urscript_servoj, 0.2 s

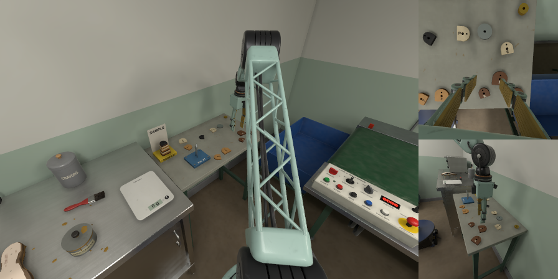R joints 47 60 65 0 55 -37, 715 -722 81, 0 0 -100, -17 -99 0, 73. Torso joints 156. Camera 44 152 779, 59 -53 -60, -67 -74 0
servoj([0.8118, 1.0451, 1.1340, 0.0008, 0.9632, -0.6464])
rq_move(149)
set_torso([0.156])

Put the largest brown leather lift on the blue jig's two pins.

servoj([0.8231, 1.0706, 1.1129, -0.0024, 0.9556, -0.6653])
